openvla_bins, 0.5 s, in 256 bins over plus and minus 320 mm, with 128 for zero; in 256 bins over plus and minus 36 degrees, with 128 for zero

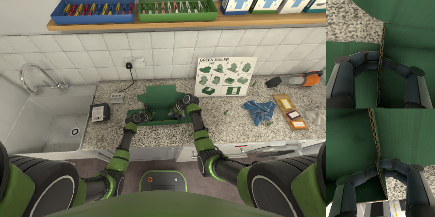R 94 65 965, 2 49 87, 100 0 -3, 0, tips 0 -7 128, 12 6 130, -12 10 130. L -115 25 1004, -5 -17 98, 100 -5 4, 0, tips 0 6 126, 12 -9 129, -12 -9 129. Base. Head 0 60. Camera 895, 0 -50 -87

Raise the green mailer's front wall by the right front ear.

128 128 129 128 128 128 0 128 128 128 128 128 128 128 128 128 128 129 129 128 129 127 1 128 128 128 128 128 128 128 128 128 128 128 128 128 128
